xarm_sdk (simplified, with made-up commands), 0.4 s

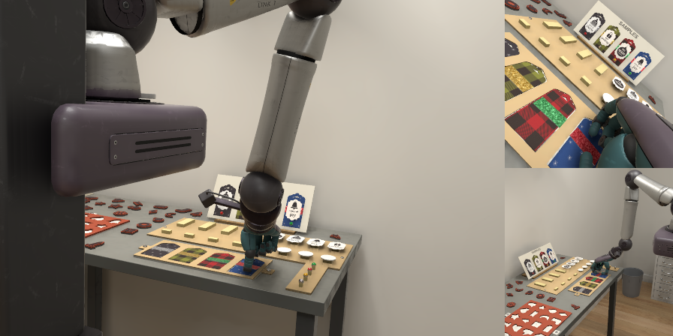R 478 -39 1, 10 9 -99, 96 25 12, 12, tips 17 27 107, 18 65 108, 7 43 72, -10 41 65, -22 40 58. Base. Camera -393 -374 348, 92 36 -15, 37 -93 6
arm.set_servo_cartesian([477.8, -38.8, 1.0, 173.2, -3.8, 105.3])
arm.set_gripper_position(106)
arm.move_thumb(16.6, 27.2, 106.6)
arm.move_index(17.9, 65.1, 107.9)
arm.move_middle(6.6, 43.2, 72.5)
arm.move_ring(-9.8, 40.6, 64.5)
arm.move_little(-21.6, 39.6, 58.2)
base.move(0.0, 0.0, 0.0)

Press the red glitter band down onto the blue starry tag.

arm.set_servo_cartesian([479.2, -21.4, -2.6, 181.1, -0.4, 100.5])
arm.set_gripper_position(100)
arm.move_thumb(17.6, 28.0, 106.9)
arm.move_index(18.0, 65.2, 107.8)
arm.move_middle(6.6, 43.2, 73.6)
arm.move_ring(-9.8, 40.6, 65.5)
arm.move_little(-21.6, 39.6, 59.2)
base.move(0.0, 0.1, 0.0)
